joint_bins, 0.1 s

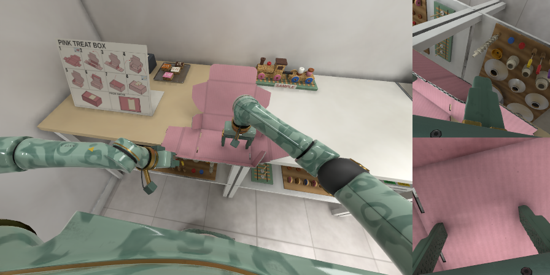R joints 58 11 -64 78 88 -118 93, 497 -52 795, 0 0 -100, -3 100 0, 90. L joints 56 63 -89 135 47 -59 106, 361 164 820, 36 -39 -85, -2 91 -42, 0. Torso joints 306. Base. Head 10 55. Camera 147 12 1331, 56 10 -82, 17 -99 0

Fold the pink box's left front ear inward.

128 128 128 128 128 128 128 208 133 126 129 123 136 129 122 0 128 128 128 128 128 128
